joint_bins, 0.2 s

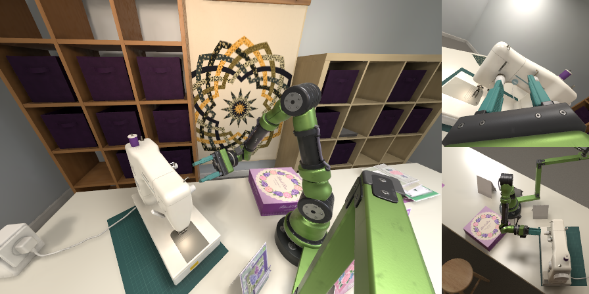R joints 0 16 -14 133 58 111 -55, 352 139 252, 29 96 -2, 61 -17 77, 52. Camera 36 428 575, 54 -70 -47, -79 -61 0

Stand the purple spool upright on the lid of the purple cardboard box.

117 103 119 125 150 97 194 140
